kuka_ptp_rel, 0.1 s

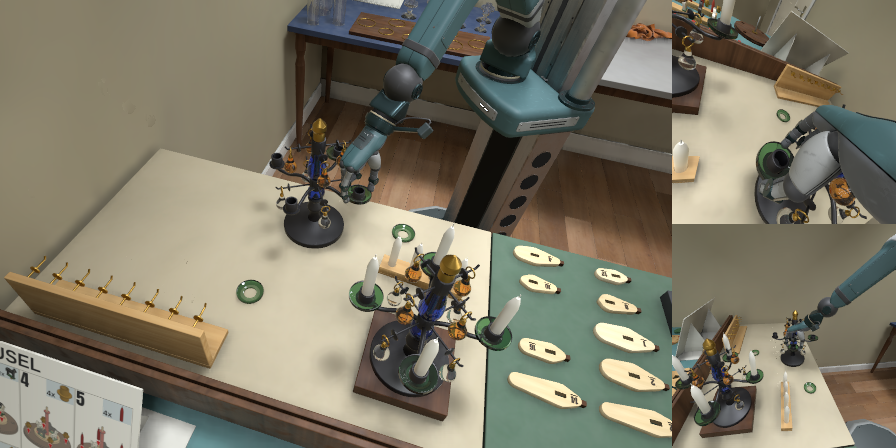R joints -30 33 107 2 13, 564 315 167, -5 13 -99, 94 33 0, 34, tips 15 13 124, 15 79 126, 6 45 63. Torso joints 651. Base. Camera 833 932 785, -23 -64 -73, -96 26 8

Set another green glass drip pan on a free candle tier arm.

GRIP(19.6)
SET_thumb({thumb_x 0.0, thumb_y -8.0, thumb_z 1.0})
SET_index({index_x -1.0, index_y 8.0, index_z 1.0})
